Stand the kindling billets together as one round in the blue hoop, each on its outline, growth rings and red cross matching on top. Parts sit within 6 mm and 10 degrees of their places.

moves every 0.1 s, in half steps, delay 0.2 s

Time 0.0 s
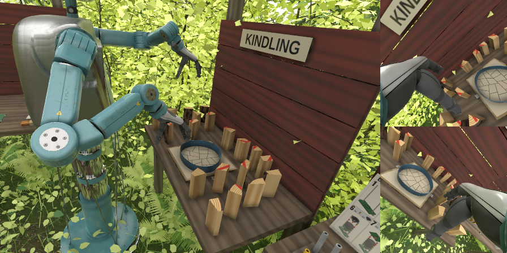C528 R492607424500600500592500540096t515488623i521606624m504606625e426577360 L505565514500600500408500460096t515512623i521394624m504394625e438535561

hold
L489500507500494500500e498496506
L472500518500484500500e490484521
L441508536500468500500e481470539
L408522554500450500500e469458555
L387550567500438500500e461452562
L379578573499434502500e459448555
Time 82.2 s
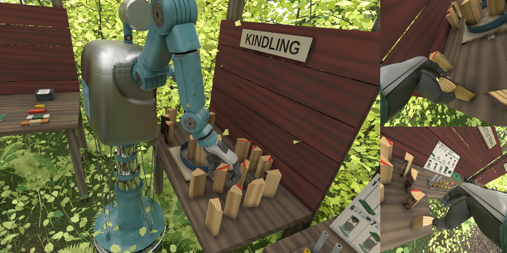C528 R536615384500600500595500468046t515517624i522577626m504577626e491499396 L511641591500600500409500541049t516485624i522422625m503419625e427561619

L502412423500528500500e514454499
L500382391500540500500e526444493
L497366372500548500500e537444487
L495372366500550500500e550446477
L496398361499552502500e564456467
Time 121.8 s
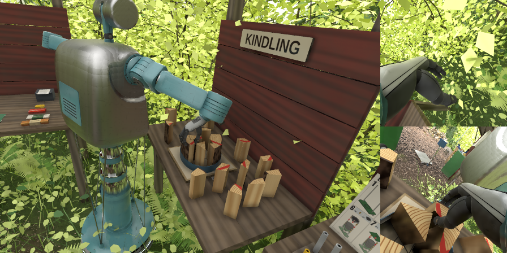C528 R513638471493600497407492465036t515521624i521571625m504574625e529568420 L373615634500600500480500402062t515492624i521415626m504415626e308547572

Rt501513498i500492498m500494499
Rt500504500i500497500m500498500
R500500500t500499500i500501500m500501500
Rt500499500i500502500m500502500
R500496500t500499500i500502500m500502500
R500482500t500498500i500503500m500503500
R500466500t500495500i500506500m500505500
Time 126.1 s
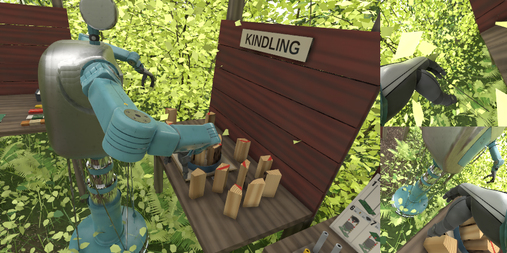C528 R499629410496600503435494576089t515495624i521599625m504598625e474557346 L435615613500600500439500421062t515492624i521415626m504415626e350547587

R539500519497580497500
R539500519498580499500
R534502518498572499500
R530504514498564499500
R527506515498560499500
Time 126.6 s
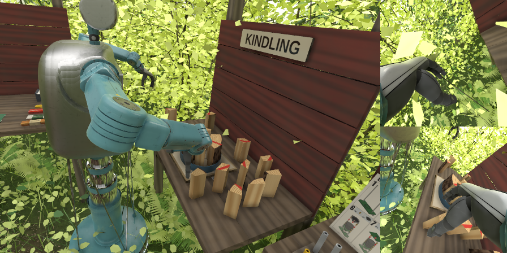C528 R511629416499600502511498599089t515495624i521599625m504598625e469549343 L435615613500600500439500421062t515492624i521415626m504415626e350547587

R527508515499558502500
R528512516499558502500
R525512513500550500500
R519508508500538500500
R513504503498522499500
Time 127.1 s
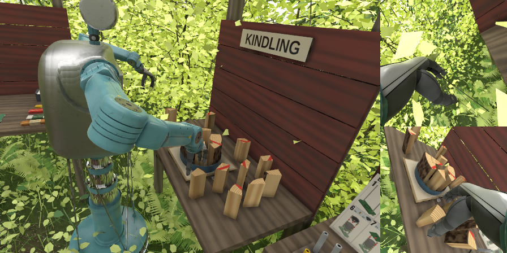C528 R518632419499600500560500580089t515495624i521599625m504598625e471553344 L436615613500600500439500421062t515492624i521415626m504415626e350547587

R506502502498510499500
hold
hold
hold
R500508500t500504500i500496500m500496500
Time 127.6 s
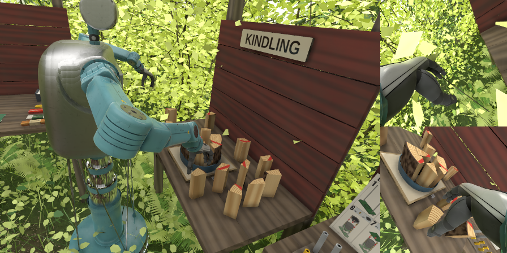C528 R521633420500600500571500571089t515495624i521599625m504598625e472555345 L436615613500600500439500421062t515492624i521415626m504415626e350547587

R501516498501500498500t500510500i500490500m500491500
R501528498t500512500i500488500m500488500
R500534500t500511500i500489500m500488500
R499530502t500511500i500488500m500488500
R500522500t500511500i500488500m500488500
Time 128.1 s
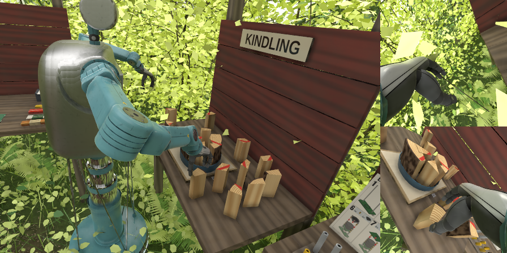C528 R521638420500600500571499571066t515506625i521587625m504587625e473558346 L435615613500600500439500421062t515492624i521415626m504415626e350547587

Rt500510500i500488500m500488500
Rt500499500i500499500m500499500
R498502499t501506499i500498499m500499499
Rt501515498i499494498m500498498
Rt501519497i499490498m500495498
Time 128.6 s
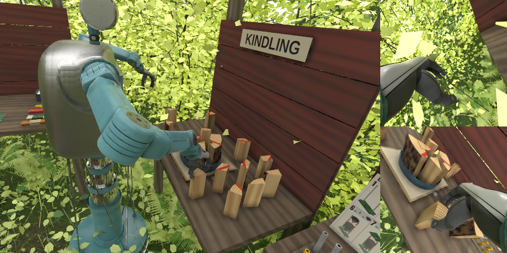C528 R521641420501600500571499571053t515511625i521578626m504579626e473559346 L435615613500600500439500421062t515492624i521415626m504415626e350547587

Rt501517498m500494499
R502496501t501518498i500487499m500491499
R503480505500510500500
R506456515500522500500
R511422530500540500500t501519497
R515392544500558500500
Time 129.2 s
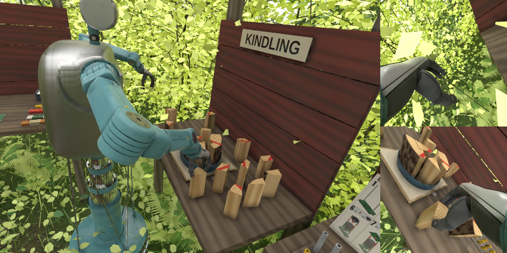C528 R521638421500600500574500567050t515513624i521577626m504579625e473559346 L436615613500600500439500421062t515492624i521415626m504415626e350547587

R519378552500568500500e552540541
R520378554500572500500e579558571
R520394554499574502500e597564602
R519418552499574502500e601556626
R517454548499566502500e583530619
